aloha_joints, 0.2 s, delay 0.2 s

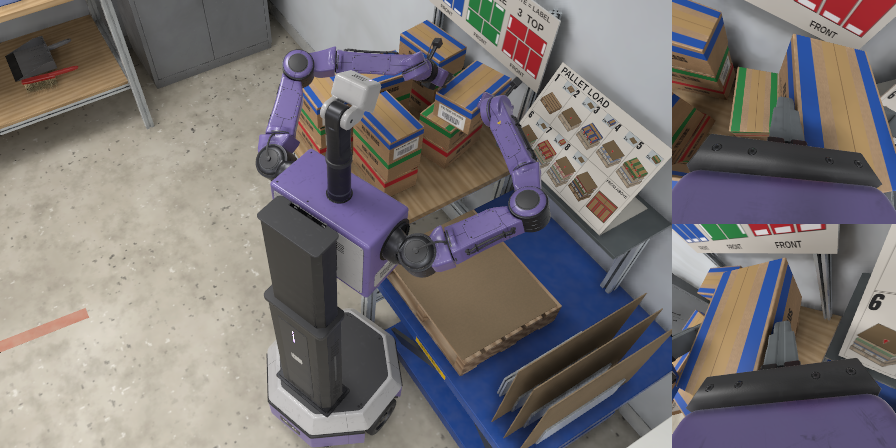R joints 117 39 74 92 67 49 42, 684 -95 395, 74 36 -57, 26 -93 -24, 0. L joints 122 29 68 87 65 55 46, 690 67 393, 75 -23 -62, -20 -97 13, 0. Torso joints 684. Base. Camera -718 -658 1705, 45 39 -80, 64 -77 -2
[2.126, 0.507, 1.185, 1.522, 1.140, 0.952, 0.801, 0.00, 2.039, 0.685, 1.289, 1.607, 1.174, 0.858, 0.739, 0.00, 0.684, 0.000, 0.000, 0.000]

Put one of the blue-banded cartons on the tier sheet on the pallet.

[2.170, 0.441, 1.187, 1.663, 0.994, 1.004, 1.066, 0.01, 2.079, 0.869, 1.271, 1.795, 1.168, 0.859, 0.696, 0.00, 0.685, 0.000, 0.000, 0.001]
